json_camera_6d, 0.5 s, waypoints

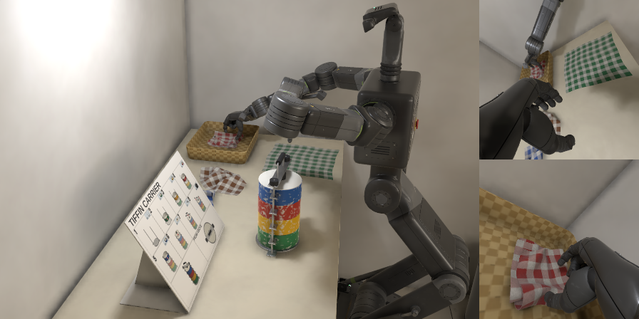R -36 -115 2287, -22 79 58, -75 -51 42, 32, tips 15 14 124, 15 80 126, 6 43 75, -10 40 66, -21 39 60. L 166 -87 1770, 0 90 44, 10 44 -89, 59, tips 15 -10 124, 21 -84 125, 4 -84 125, -12 -85 121, -27 -87 109. Base. Camera 954, 0 -90 -44
{"right": {"position": [-0.036, -0.115, 2.287], "rotation": [-0.626, 0.338, -0.703, -0.748, -0.514, 0.419], "gripper": 0.032, "thumb": [0.015, 0.014, 0.124], "index": [0.015, 0.080, 0.126], "middle": [0.006, 0.043, 0.075], "ring": [-0.010, 0.040, 0.066], "little": [-0.021, 0.039, 0.060]}, "left": {"position": [0.166, -0.087, 1.770], "rotation": [0.995, -0.046, 0.085, 0.097, 0.441, -0.892], "gripper": 0.059, "thumb": [0.015, -0.010, 0.124], "index": [0.021, -0.084, 0.125], "middle": [0.004, -0.084, 0.125], "ring": [-0.012, -0.085, 0.121], "little": [-0.027, -0.087, 0.109]}, "base": [0.000, 0.000, 0.000]}

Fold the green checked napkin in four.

{"right": {"position": [-0.033, -0.159, 2.245], "rotation": [-0.514, 0.378, -0.770, -0.847, -0.363, 0.388], "gripper": 0.032, "thumb": [0.015, 0.014, 0.124], "index": [0.015, 0.080, 0.126], "middle": [0.006, 0.044, 0.074], "ring": [-0.010, 0.040, 0.066], "little": [-0.021, 0.039, 0.059]}, "left": {"position": [0.166, -0.087, 1.770], "rotation": [0.995, -0.046, 0.085, 0.097, 0.442, -0.892], "gripper": 0.059, "thumb": [0.015, -0.010, 0.124], "index": [0.021, -0.084, 0.125], "middle": [0.004, -0.084, 0.125], "ring": [-0.012, -0.085, 0.121], "little": [-0.027, -0.088, 0.109]}, "base": [0.000, 0.000, 0.000]}
